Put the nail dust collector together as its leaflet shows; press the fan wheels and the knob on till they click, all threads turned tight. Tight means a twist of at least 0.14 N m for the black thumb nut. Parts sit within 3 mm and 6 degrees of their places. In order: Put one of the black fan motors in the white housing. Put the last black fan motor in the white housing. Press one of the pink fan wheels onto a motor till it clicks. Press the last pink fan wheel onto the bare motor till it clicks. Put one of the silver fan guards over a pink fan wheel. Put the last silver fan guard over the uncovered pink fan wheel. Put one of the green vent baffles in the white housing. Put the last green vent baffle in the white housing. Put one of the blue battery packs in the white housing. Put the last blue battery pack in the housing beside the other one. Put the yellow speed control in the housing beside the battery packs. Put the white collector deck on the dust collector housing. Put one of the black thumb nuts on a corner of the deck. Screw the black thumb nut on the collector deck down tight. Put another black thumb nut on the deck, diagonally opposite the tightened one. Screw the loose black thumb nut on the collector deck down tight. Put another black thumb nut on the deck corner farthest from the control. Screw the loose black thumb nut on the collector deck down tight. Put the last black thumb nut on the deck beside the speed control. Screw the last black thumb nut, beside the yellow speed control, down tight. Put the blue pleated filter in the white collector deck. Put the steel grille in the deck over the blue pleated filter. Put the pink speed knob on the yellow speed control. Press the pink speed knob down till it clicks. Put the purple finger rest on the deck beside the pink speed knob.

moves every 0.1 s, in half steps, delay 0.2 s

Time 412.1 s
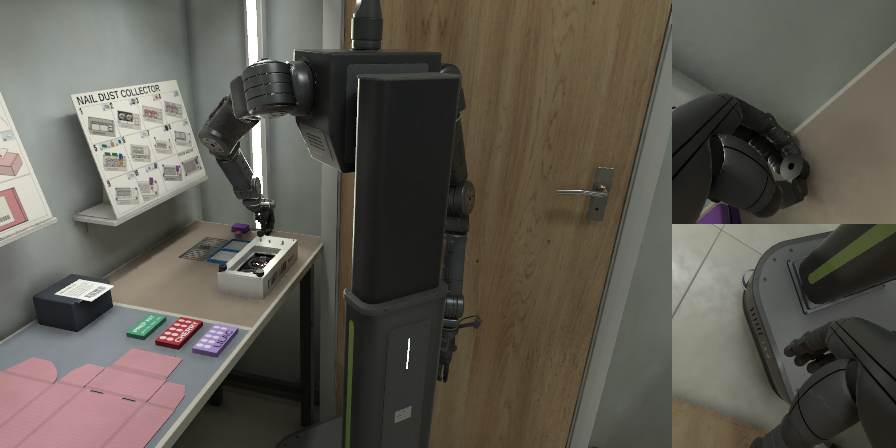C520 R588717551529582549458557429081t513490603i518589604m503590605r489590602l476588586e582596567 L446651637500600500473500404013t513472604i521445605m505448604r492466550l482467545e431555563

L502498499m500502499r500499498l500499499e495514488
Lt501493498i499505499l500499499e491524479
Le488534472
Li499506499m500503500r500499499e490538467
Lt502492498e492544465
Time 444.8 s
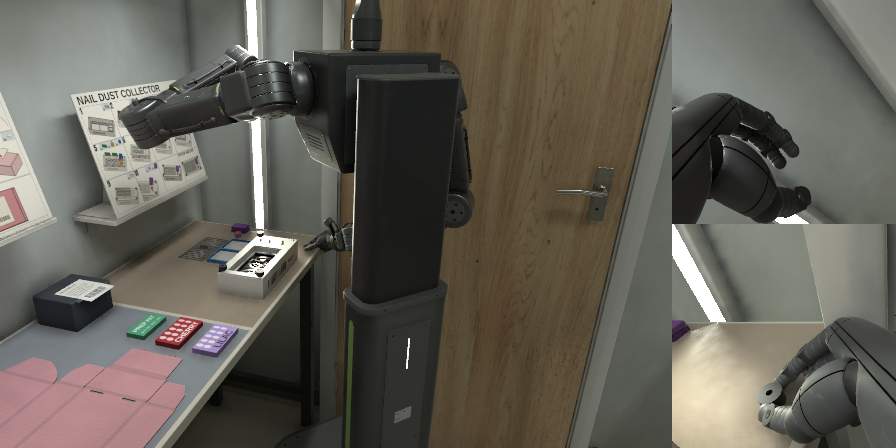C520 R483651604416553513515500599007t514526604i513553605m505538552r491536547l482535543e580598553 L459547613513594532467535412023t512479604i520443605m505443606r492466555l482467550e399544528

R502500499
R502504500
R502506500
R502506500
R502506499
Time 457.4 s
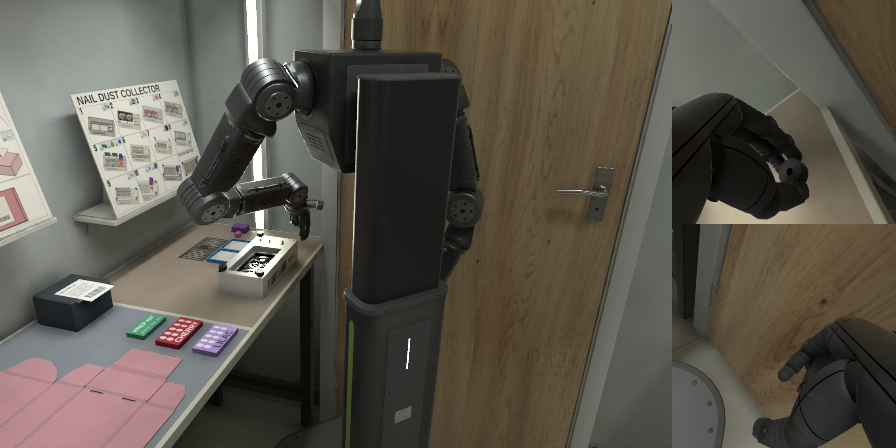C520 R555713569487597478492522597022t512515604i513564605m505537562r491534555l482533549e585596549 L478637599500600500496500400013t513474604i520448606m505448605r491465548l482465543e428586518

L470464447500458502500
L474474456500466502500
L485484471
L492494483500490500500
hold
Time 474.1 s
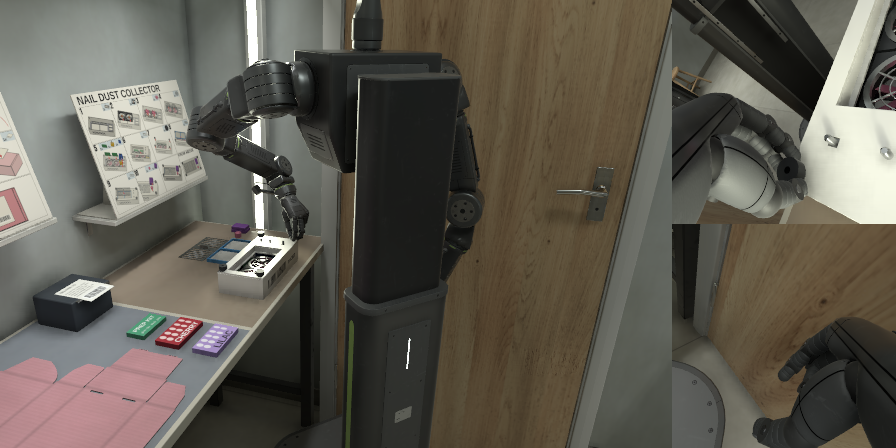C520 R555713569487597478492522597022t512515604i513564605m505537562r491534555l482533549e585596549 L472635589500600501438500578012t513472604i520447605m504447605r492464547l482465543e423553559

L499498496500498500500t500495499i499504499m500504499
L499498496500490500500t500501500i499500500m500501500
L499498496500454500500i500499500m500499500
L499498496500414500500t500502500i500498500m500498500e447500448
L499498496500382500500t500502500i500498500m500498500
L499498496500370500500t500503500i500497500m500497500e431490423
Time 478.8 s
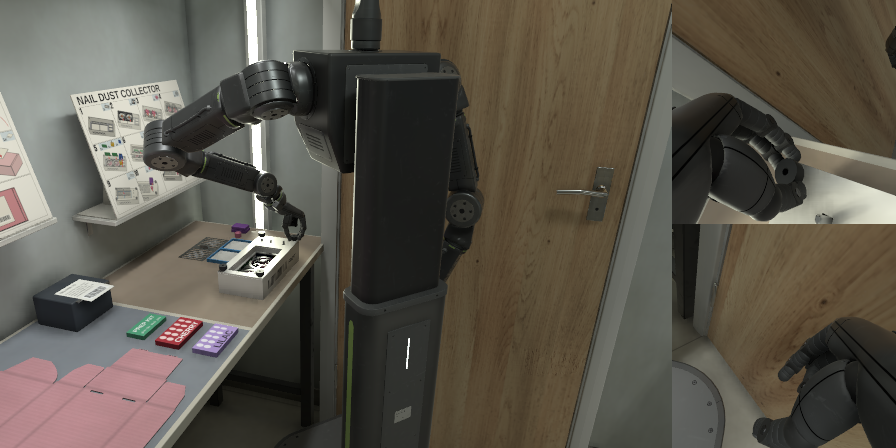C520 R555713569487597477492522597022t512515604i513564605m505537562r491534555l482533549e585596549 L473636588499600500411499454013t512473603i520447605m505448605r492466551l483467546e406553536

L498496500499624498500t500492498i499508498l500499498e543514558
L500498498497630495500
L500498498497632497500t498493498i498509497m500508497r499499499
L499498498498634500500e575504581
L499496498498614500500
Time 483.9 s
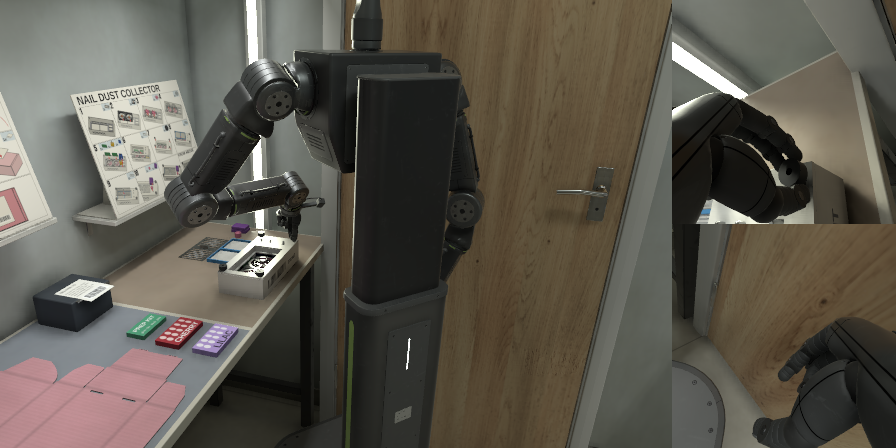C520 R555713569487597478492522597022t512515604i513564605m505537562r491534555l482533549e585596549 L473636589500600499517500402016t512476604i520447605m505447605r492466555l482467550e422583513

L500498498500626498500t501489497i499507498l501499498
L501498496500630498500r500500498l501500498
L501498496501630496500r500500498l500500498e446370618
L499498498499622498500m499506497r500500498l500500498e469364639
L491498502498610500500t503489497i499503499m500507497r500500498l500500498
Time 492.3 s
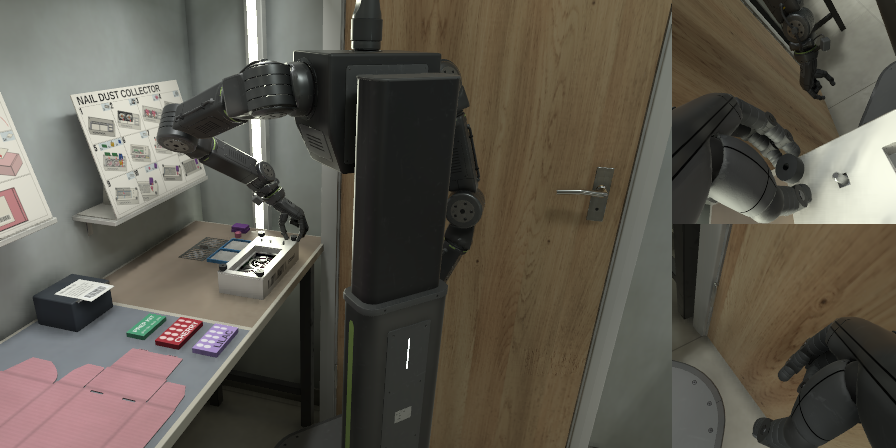C520 R555713569487597478492521597022t512515604i513564605m505537562r491534555l482533549e585596548 L472636589497600500401497485023t513478604i521442606m505442605r492464547l482465543e408548544

L509496496501400494500i499502499
L502498499502384499500i499500500r500501503l500500502
L496498501503370503500t500501500l500501503
L493498504505362503500r500502506l500502505
L493498504505360503500r500501503l500501503e580610429
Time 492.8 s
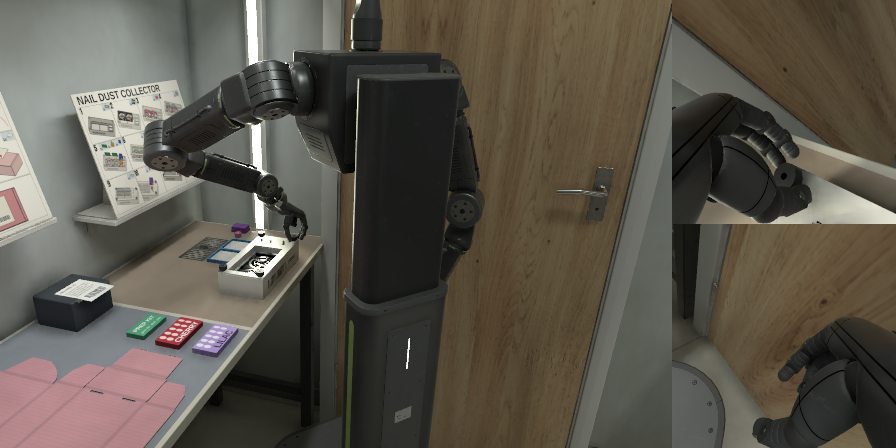C520 R555713569487597478492522597022t512515604i513564605m505537562r491534555l482533549e585596548 L474636588501600498437499422023t513478604i520443605m505442605r492465548l482465544e408566523

L493498502503364503500l500500503
L496496501503400503500r500500502
L499498498501442502500t499500500
L499500498501476502500l500500501
Lr500500502l501501501
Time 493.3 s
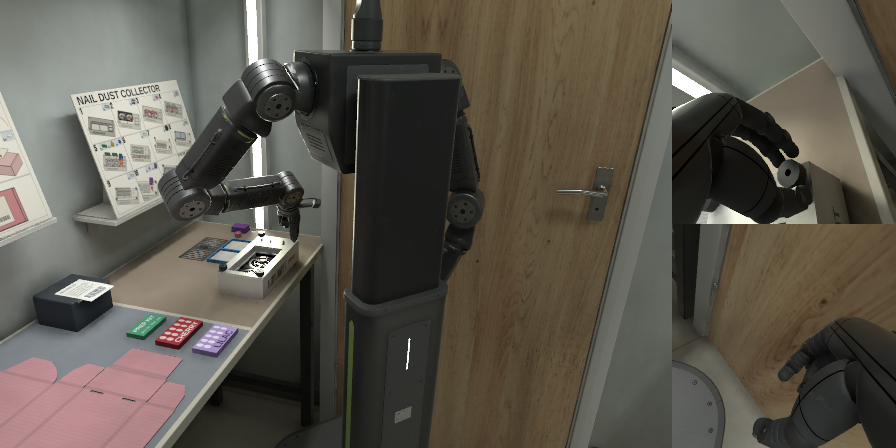C520 R555713569487597478492522597022t512515604i513564605m505537562r491534555l482533549e585596548 L473635589501600500519499402024t513479604i520443605m505442605r492466553l482467549e423583514

L499500498
hold
Lt500496500i500506500m500505500
L500500498500504502500
L500500498500506502500t500496500i500506500m500505500
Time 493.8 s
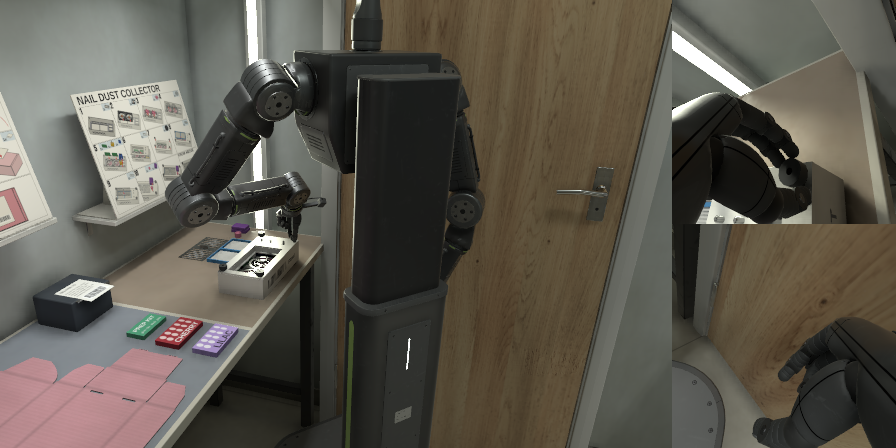C520 R555713569487597478492522597022t512515604i513564605m505537562r491534555l482533549e585596548 L473636588500600500525500403022t512478604i520444606m505443605r492466555l482467550e424584513

L500500498500508500500t500497500i500501499m500505500
L500500498500506500500t500501500m500505500
L500500498500506500500t500497499i499504499m500501499
L500500498500526500500t501492498i499507499m500503498r500500498l500499498
L500500498500564500500m500502498l500500498e451454508
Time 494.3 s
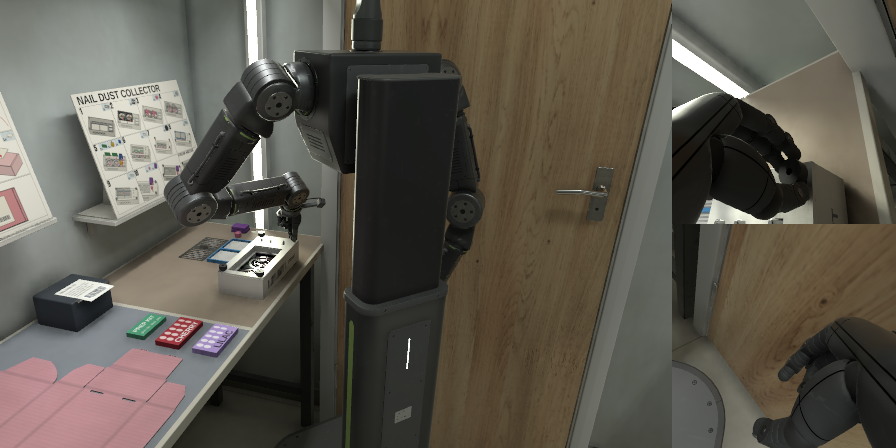C520 R555713569487597478492522597022t512515604i513564605m505537562r491534555l482533549e585596548 L473636589500600500520500402016t513476604i520447605m505448606r492466555l482467550e423584513

L500500498500600500500t501492498m500503499r500500497
L499500496500620500500t501491497i499506498m500504498l501500498
L499498496499630498500t501490497i499506498m500505498r500500498e425392570
L501498496499632498500t501489497i499507498m500506498r500500498l501500498
L500498498499626496500r500500498l500500498
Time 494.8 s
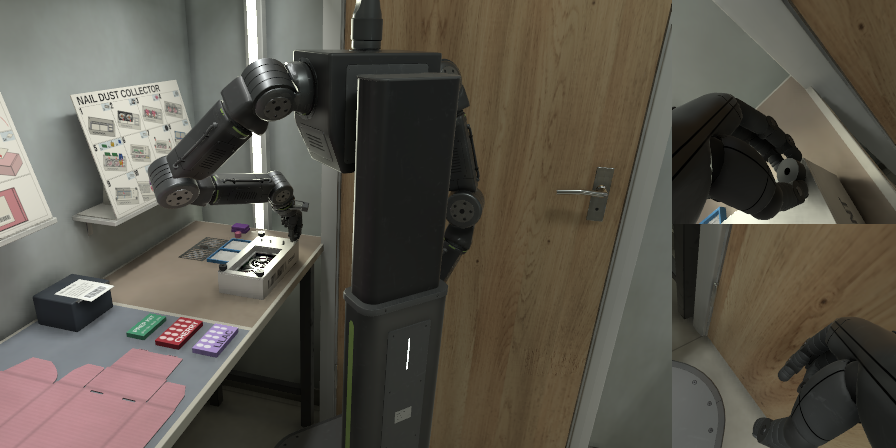C520 R555713569487597478492522597022t512515604i513564605m505537562r491534555l482533549e585596548 L473636588498600500456499410013t512473604i520449605m505447605r492466552l483467547e411570519

L496496499500610498500m500507497r499500498e487370633
L491496504500596500500t504488497i499503499r499500498l500500498e506416598
L491498504500596502500e521470563
L495496503500610500500e532510545
L500496502499624496500t499492497i498509497r500499499l500499499
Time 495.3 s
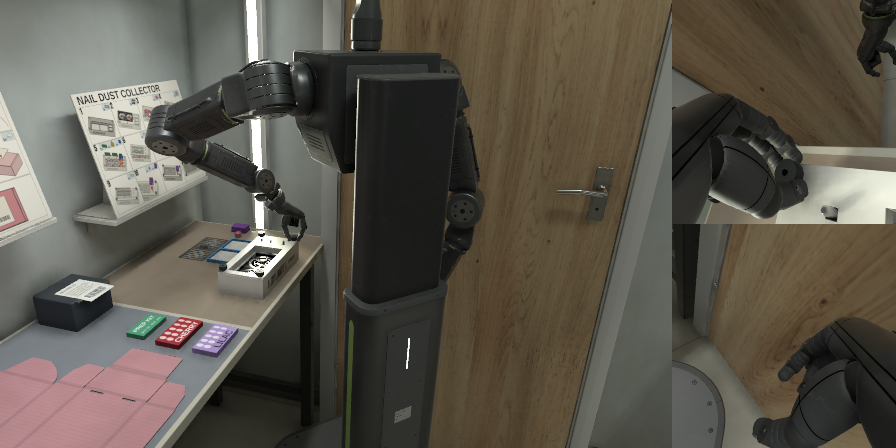C520 R555713569487597478492522597022t512515604i513564605m505537562r491534555l482533549e585596548 L473636588498600500405498469012t515472604i520448606m504446605r491466549l482467544e407550541

L500498502497630495500e556522564
L502498500497632497500t497493498m501508497r500499499
L502496500499634498500e577496587
L502496500498610500500
L500496502500570500500t498491497i499507498r500499499l500499500
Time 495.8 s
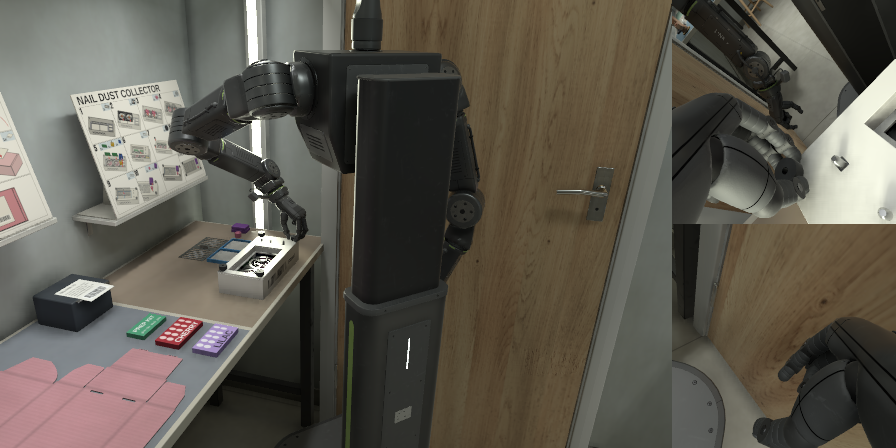C520 R555713569487597477492522597022t512515604i513564605m505537562r491534555l482533549e585596548 L472636588500600501417500556012t514473604i520449605m505447605r492465548l482466543e418553554

hold
hold
L500498498500504502500
hold
Lt499493498i499505499m499506498r500499500
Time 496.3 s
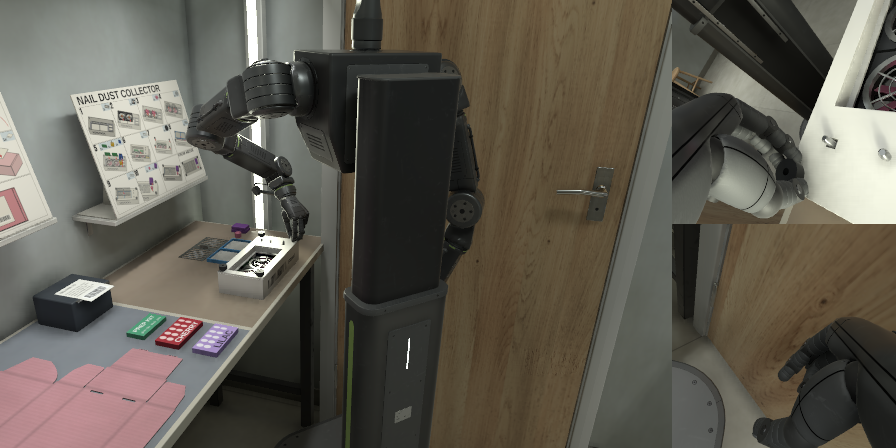C520 R555713569487597478492522597022t512515604i513564605m505537562r491534555l482533549e585596548 L472636589501600501438500578013t513473604i520449606m506446605r492465547l482465543e423552559

L502498500500498500500t500497499i500501499m500502499r500499500
L502498500500488500500t500501500i500499500m500499500r500501500
L502498499500452500500i500499500m501499500r500501500
L500498498500414500500t500502500i500498500m500498500e447498449
L501498496500384500500t500503500i500498500m500498500
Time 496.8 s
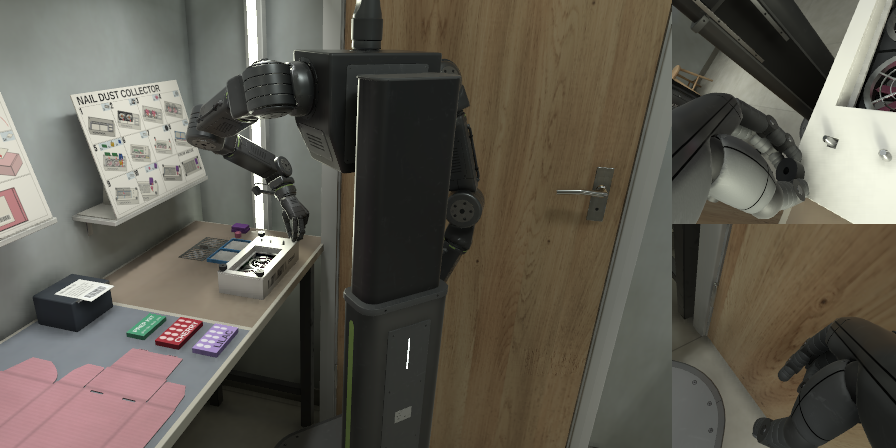C520 R555713569487597478492522597022t512515604i513564605m505537562r491534555l482533549e585596548 L472636589500600500432500573016t513474604i520447606m506444606r492465547l482465543e422552558

L501498496500370500500t500504500i499497500m500497500
L501498496500366500500t500502500i499497500e437480431
L500498498500368498500m500499500
L501498496500382498500i500498499r500500501l500500501
L505496495501398494500m500501499l500501502e470496455
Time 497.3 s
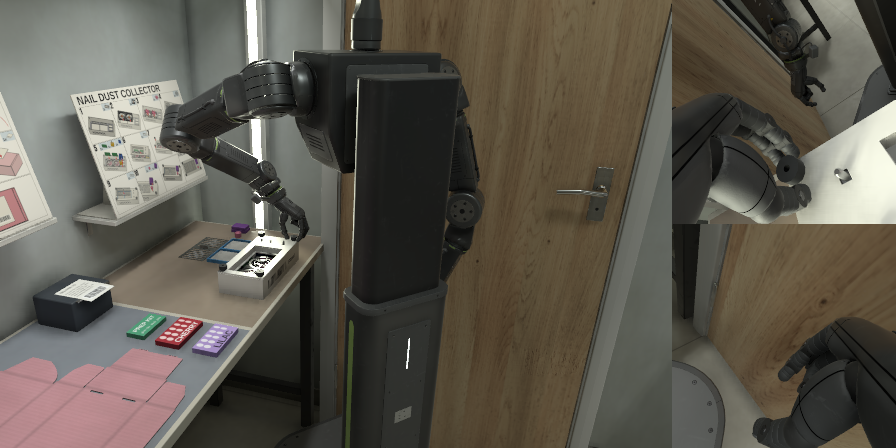C520 R555713569487597478492521597022t512515604i513564605m505537562r491534555l482533549e585596548 L472636589498600500400498494023t513477604i520443606m506441606r492465547l482465543e410549545

L510494494501410494500t500501500r500500501e477552418
L510496494503404497500r500500502l501501502
L502498499502386500500r500500503l501501503
L495498503503370503500i500501500r500501503l500501503
L491498504503362503500r500500502l500501503
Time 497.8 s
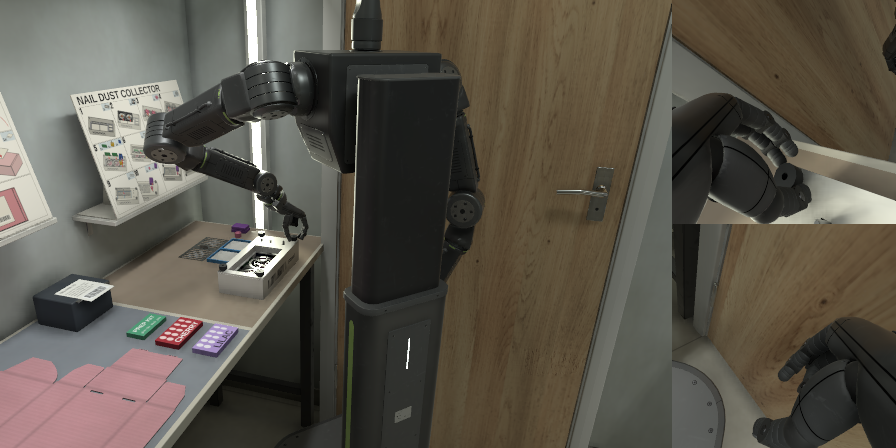C520 R555713569487597478492522597022t512515604i513564605m505537562r491534555l482533549e585596548 L474636588500600498429499430023t513478604i520442605m506442605r492465550l482467546e406560529

L493498504505362503500r500500502e579610425
L495498503505364503500t499501500r500500502
L498498501505396503500l500500501
L499498498503438503500r500500502
hold
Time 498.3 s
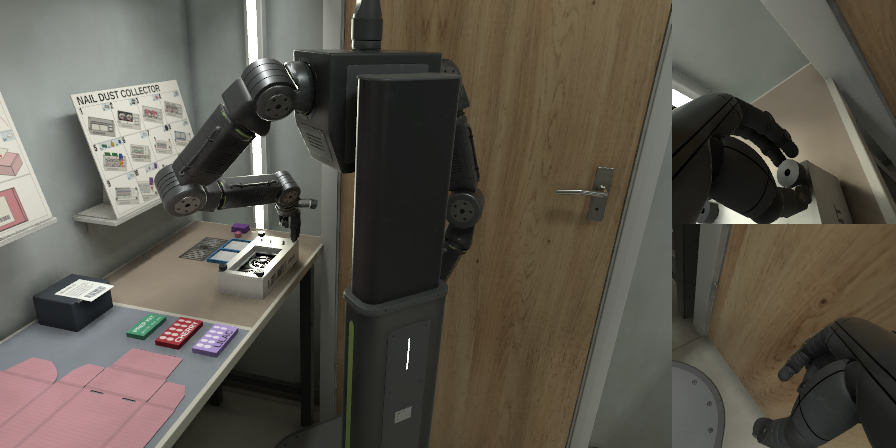C520 R555713569487597478492522597022t512515604i513564605m505537562r491534555l482533549e585596548 L473636589501600499506499400023t513478604i520443605m506442605r492466553l482468549e417578515

L499500498r500500501
Lr500501501
hold
hold
L500500498500502500500m500501500
L500500498500504500500t500496500i500504500m500505500
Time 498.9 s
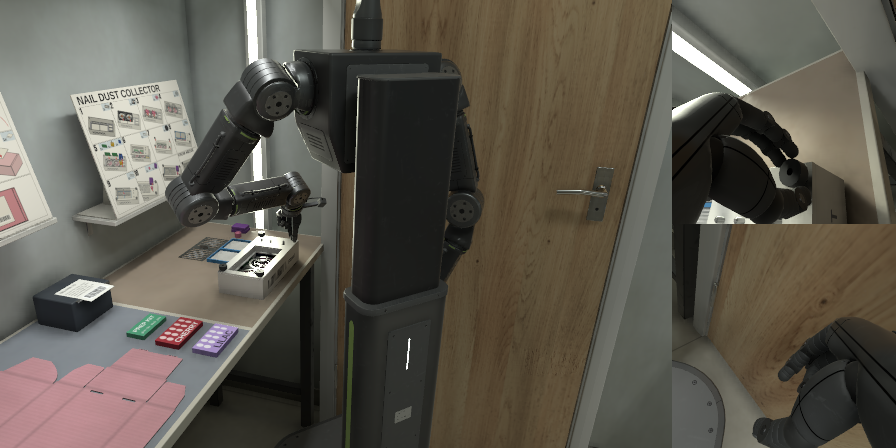C520 R555713569487597478492522597022t512515604i513564605m505537562r491534555l482533549e584596549 L473635589500600500524500403024t512479604i520443605m506442605r492466555l482467550e424584513

L500500498500506500500
L500500498500508500500m500505500
L500500498500508500500t500497500i500504500m500505500
L500500498500514500500i500500501m499500500
L500500498500546500500t500499500i500501500m499501499e461466509
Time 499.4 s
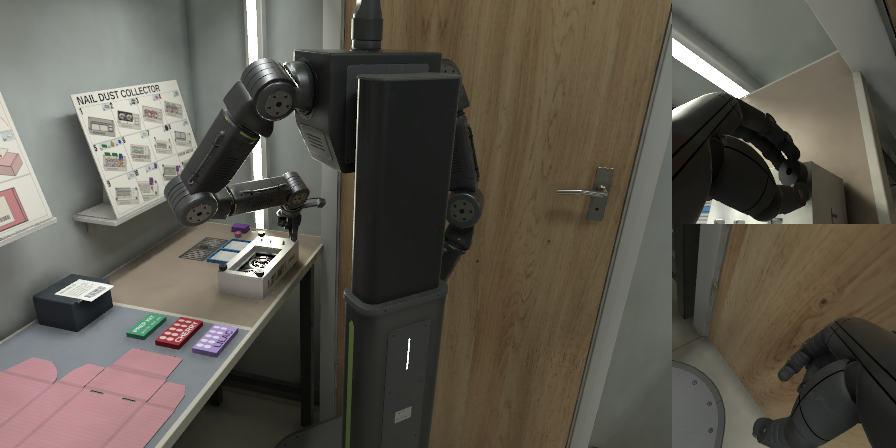C520 R555713569487597478492522597022t512515604i513564605m505537562r491534555l482533549e584596548 L473636589500600500520500402016t512476604i520446605m506447606r492466555l482467550e423583513

L500500498500586500500t501494498i499502499m499503498r500500499l501500499
L499500498500614500500t501489497i499505498m500507498r500500497l501500498
L499500498499628498500i499505498m500507498
L500498498499632498500t500489497m500507498l501500498e432380590
L500498498499630496500t500490497i500505499m500508497r500500498l501500498
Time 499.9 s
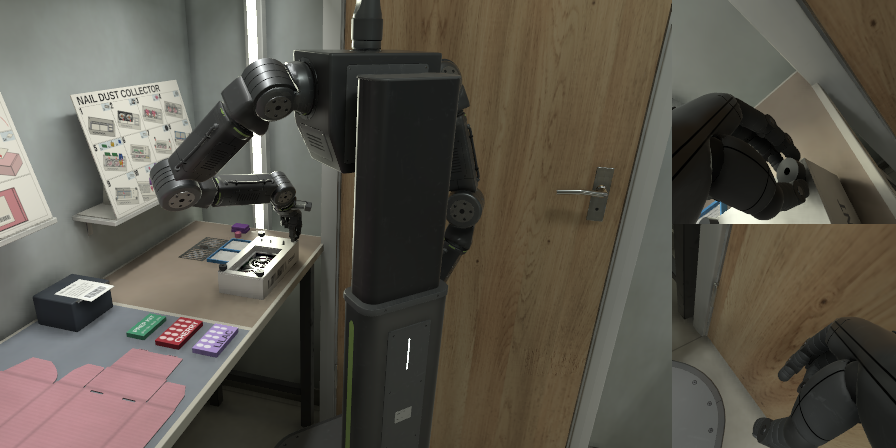C520 R555713569487597478492522597022t512515604i513564605m505537562r491534555l482533549e584596548 L473636588499600500464499407013t513473604i519448605m505447605r492466553l482467548e412572518

L498496500501616496500i500504499r500500498
L491496502500600498500i500502500r500500498l500500498e500394615
L491496504501592502500e514448574
L495496503500602502500r500500498l500500498e526498546
L498496501500616498500t498491497i499505498r500500498
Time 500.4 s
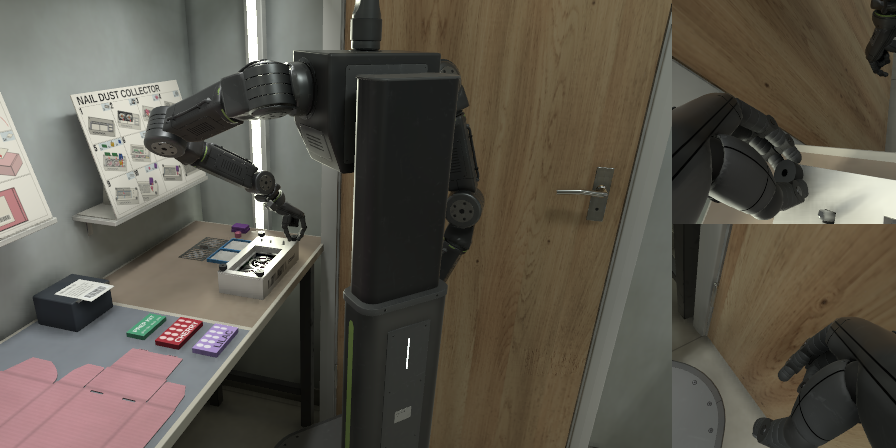C520 R555713569487597477492522597022t512515604i513564605m505537562r491534555l482533549e585596548 L473636588499600500407499463013t514472604i520448605m505447605r492467551l483467545e407549541

L500498502499628496500e552526556
L500498502499632496500t496492497r499499498l500499499
L501496502499634498500e574502584
L501496502498626500500
L501496502498590500500e559490562
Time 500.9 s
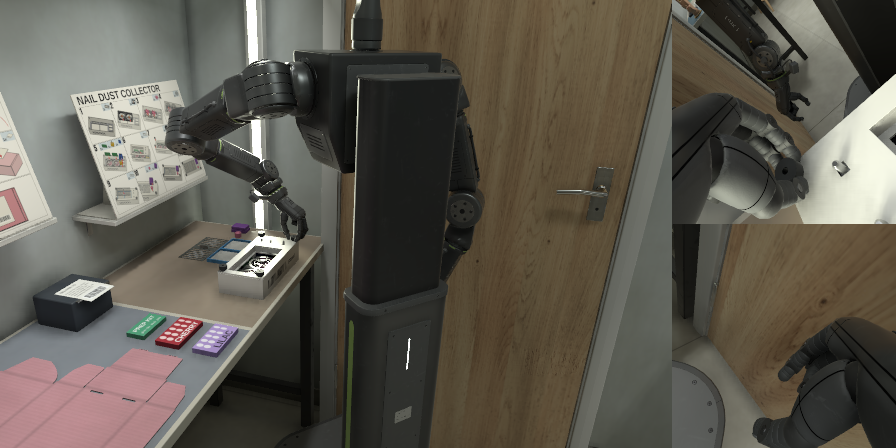C520 R555713569487597478492522597022t512515604i513564605m505537562r491534555l482533549e585596548 L472636588500600501412499548012t514472603i520448605m505446606r492466548l482467543e416553552

L502496500498550500500
hold
hold
hold
Lt497495499i499502500m500507497r500499499l500499500
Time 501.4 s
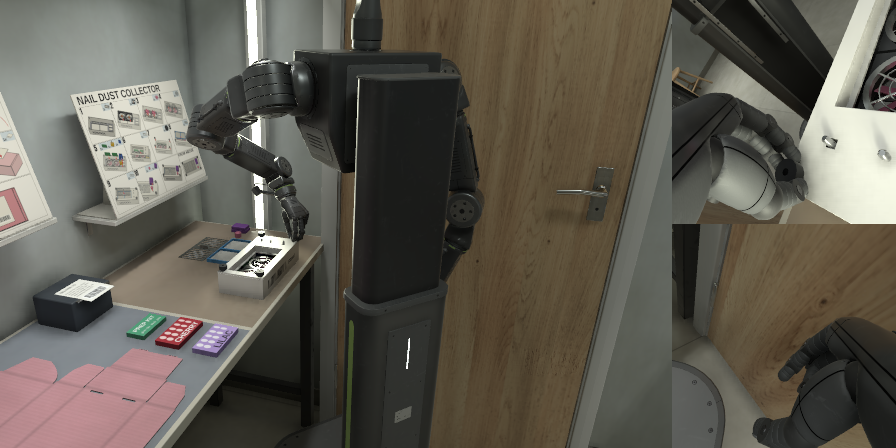C520 R555713569487597478492522597022t512515604i513564605m505537562r491534555l482533549e584596548 L472636589501600500438501578013t513473603i520448605m505447606r491466548l482466543e424552560

Lt498498500i500501500m500504499r500499500
L502496500501498502500t500499500i500501500m500501500r500501500l500501500
L502496500501472502500t500500499i500499500m500499500r500501500l500501500
L502498500502432500500t500501499i500498499m500498499
L500498498500396500500t499502499i500498499m500498499e437500439
L499500496500376498500i500498500m500498500
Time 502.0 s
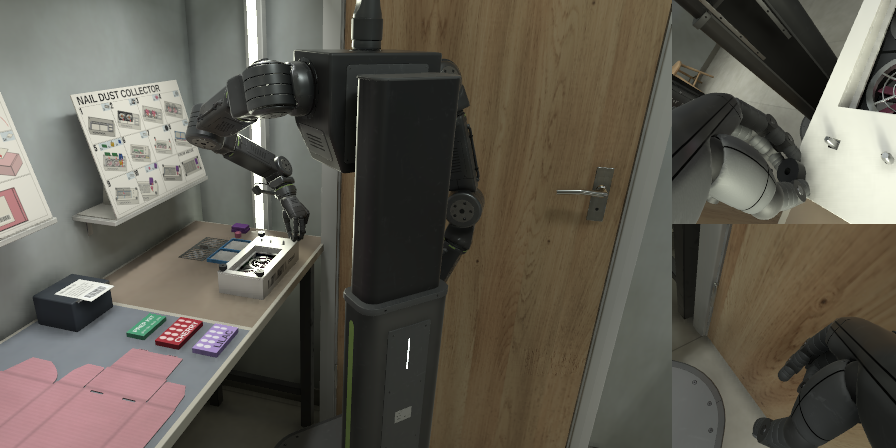C520 R555713569487597477492522597022t512515604i513564605m505537562r491534555l482533549e584596548 L473636589499600500428499569016t514474604i520446605m505445606r492466548l482467543e421552558

L499498496500368498500t500501500e433484430
L499500496500366498500
L501498496500374498500t500501501m500499500r500500502l501500501
L503498497501392496500t500502501e470472472
L507496496501408494500e475522442
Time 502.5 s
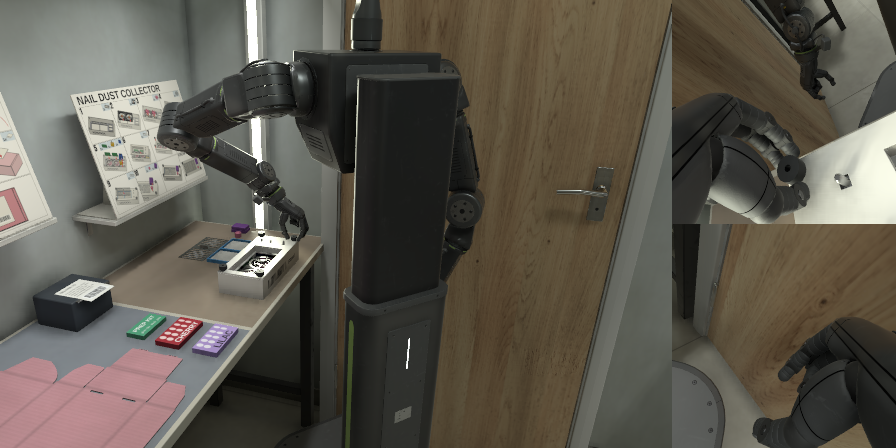C520 R555713569487597478492521597022t512515604i513564605m505537562r491534555l482533549e585596548 L472636589498600500401498485020t513476603i520444605m505443606r492466548l482467543e409548545

L509496496501412494500i499500500r500500502l500500501
L505498495500398498500r500500503
L499498498502380500500l500500503
L493498502503368503500r500499503
L493498504503362503500t500501500r500500503l500500503e567620407
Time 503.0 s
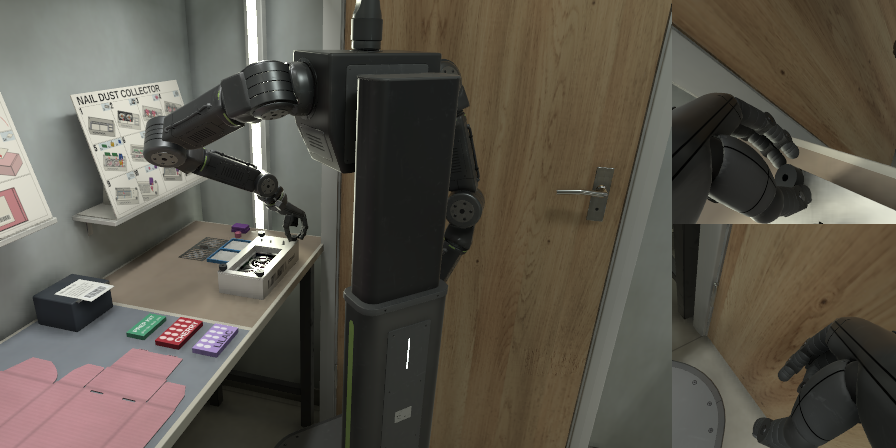C520 R555713569487597478492522597022t512515604i513564605m505537562r491534555l482533549e585596548 L474636588501600498434499425022t513478604i520443605m505442606r492466552l482467545e407561527

L493500502503360503500i500499500r500500502l500500502
L496500501503372503500r500500502
L499498498503412503500l500500501
L499500498501454502500l500500501
L499500496
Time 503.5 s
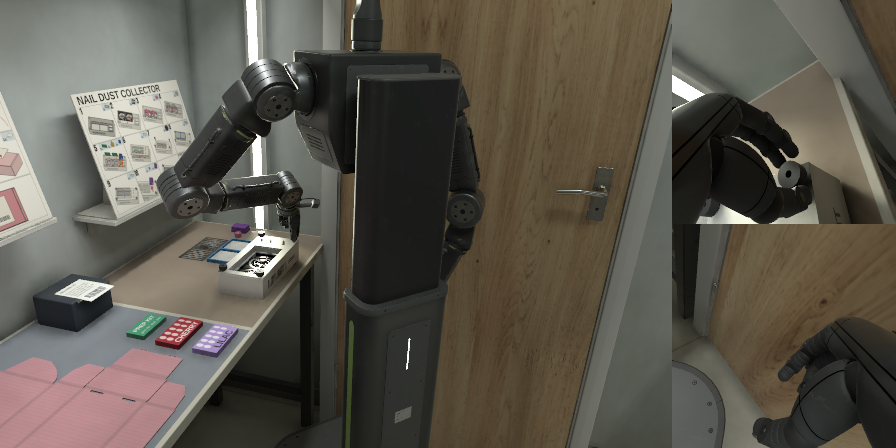C520 R555713569487597478492522597022t512515604i513564605m505537562r491534555l482533549e585596548 L473635589501600500517500402024t513479604i520442605m505442606r492466555l482467549e422582514

Le501500504
Ll501500501
hold
hold
L500500498500502500500i500501500m500502499
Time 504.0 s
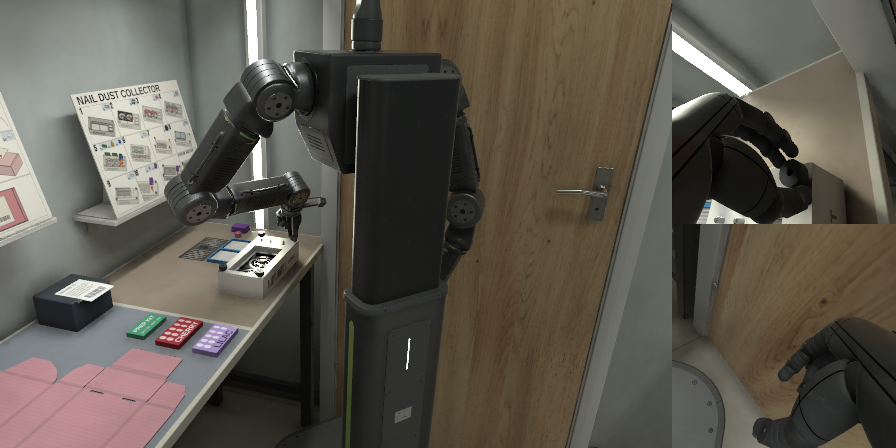C520 R555713569487597478492522597022t512515604i513564605m505537562r491534555l482533549e585596548 L473635588500600500524500403024t513479604i520442605m505442606r492466556l482467550e423583514

L500500498500504500500t500496500i500505500m500506499
L500500498500506500500
L500500500500508500500i500505500m500504500
L500500498500508500500t500497500m500499500
L500500498500514500500t500499500i500499500
L500500498500546500500t500496499i500502499m500502499
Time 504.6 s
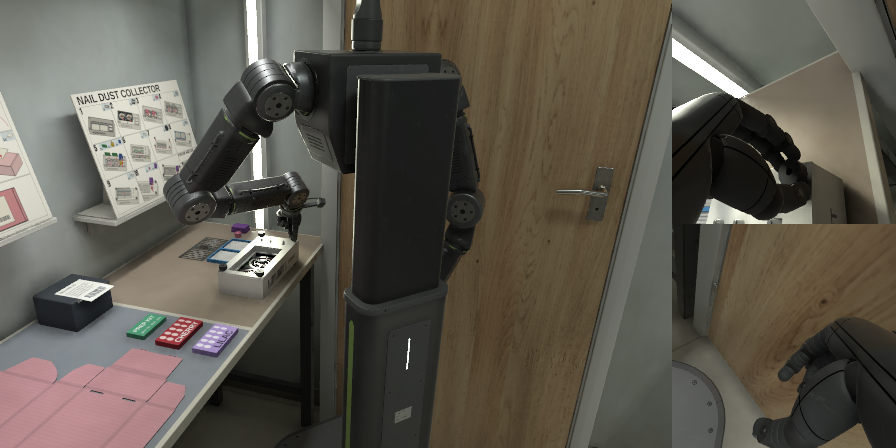C520 R555713569487597478492522597022t512515604i513564605m505537562r491534555l482533549e585596548 L473636589500600500520500402016t513476604i520447606m505447605r492466556l482467550e422583514

L500500498500586500500t500492497i499505498m500506498r500500497l500500498
L499500498500614500500t500494498m500505499e424414532
L499500498500628500500t500493498m500505499
L499498498500632498500t500492498m500505498r500500498l500500498
L500498498499630496500t500491498i500504499m500506498r500500498
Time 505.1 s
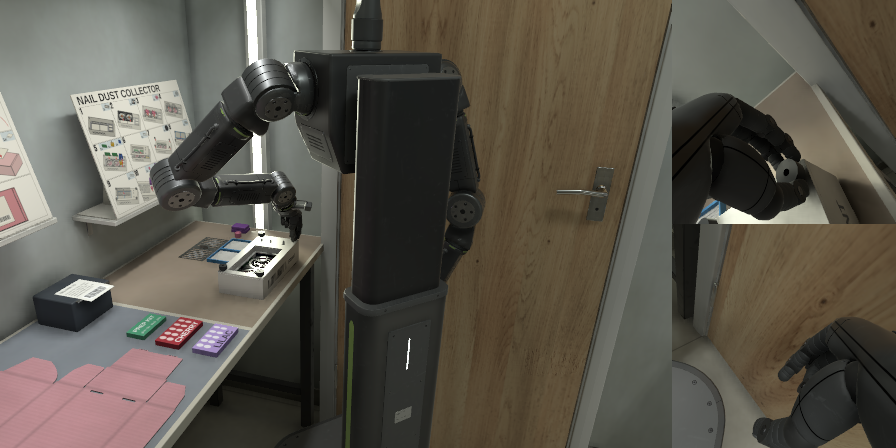C520 R555713569487597478492522597022t512515604i513564605m505537562r491534555l482533549e585596548 L473636588499600499464499407013t513474604i519448605m505447605r492466553l482467548e411571519

L498496500499616496500t500490497i500504499r500500498l501500498
L491496502500598498500t501489497r500500498l501499498e505382629
L490496506501588502500m500506498r500500498
L493498504501596502500t501489497m500507497r500500498l500500498
L497496503500614500500
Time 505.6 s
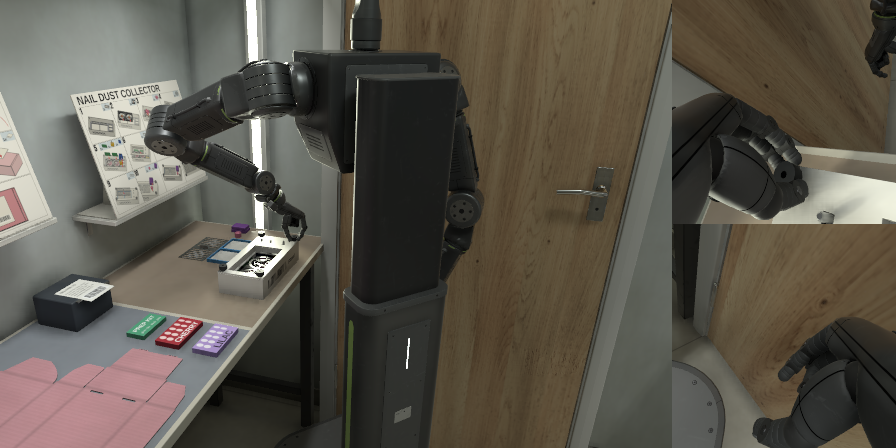C520 R555713569487597478492522597022t512515604i513564605m505537562r491534555l482533549e585596548 L473636588499600500407499463012t515472604i520450604m505447605r492466550l483466545e407548542

L499498504499626496500t496492497i499506498m500509496r500499498l500500498e548532547
L501498502497632495500
L501498502499634498500
L501496502498628500500e577504579
L503496503498594500500
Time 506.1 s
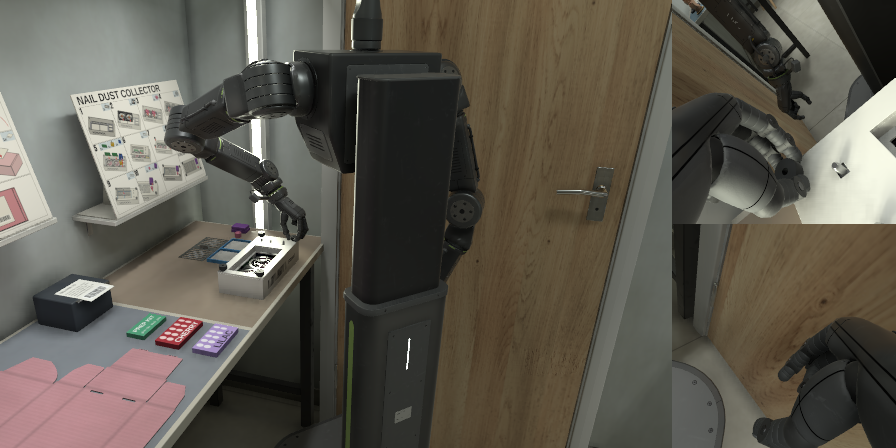C520 R555713569487597478492522597022t512515604i513564605m505537562r491534555l482533549e585596548 L472636588500600501411499546011t515472603i520450604m504447605r492465548l482466543e416552552

L503496503498554500500t496491497i499504499r499499499l500499500
hold
hold
hold
hold
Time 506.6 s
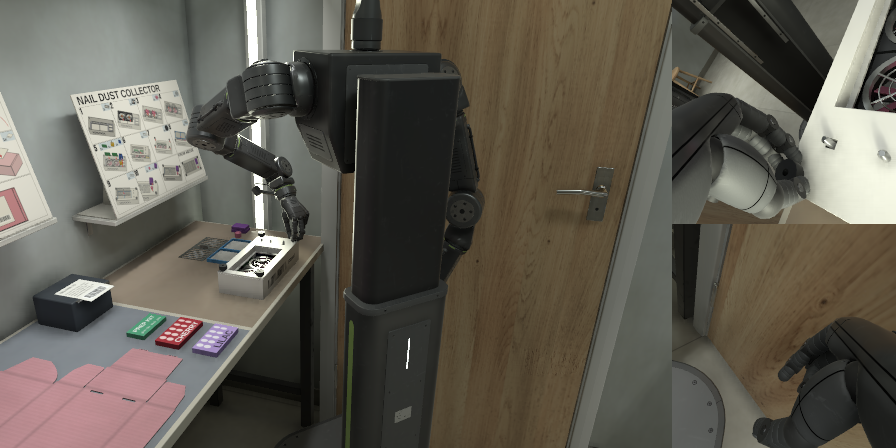C520 R555713569487597478492522597022t512515604i513564605m505537562r491534555l482533549e585596548 L472636588500600500438500578011t515472603i521450605m505447605r491464547l482465543e424552560

L502498499
hold
hold
Lt495491497r500499500
L502498500t497494498i499502499m500506498
L504498501500498500500t499499500i500501500m500501500r500500499
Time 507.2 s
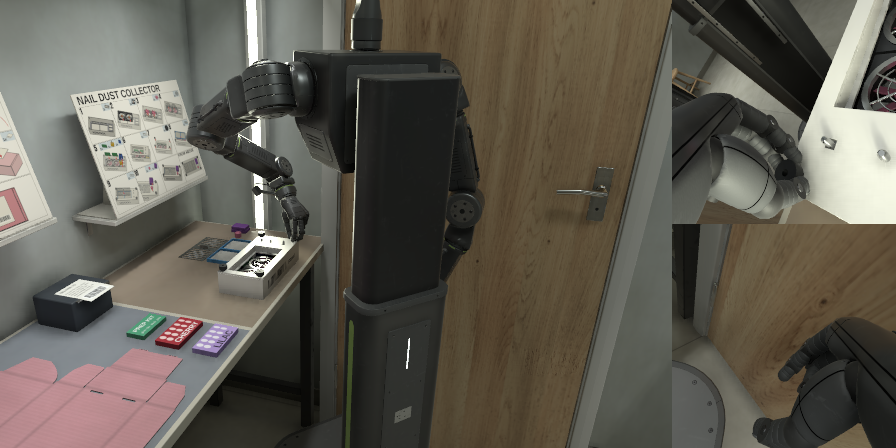C520 R555713569487597478492522597022t512515604i513564605m505537562r491534555l482533549e585596548 L472636588500600500438500578011t514472604i520450605m505447605r491464547l482465543e424552560

L504496501500484500500t501501500i500499500m500499500r500501500
L504498501502446500500t500501500i500499500m500499500
L502498499502406500500t500502500i500498500m500498500e443498447
L502498499500380500500t499502500i500498500m500498500
L500498498500368498500
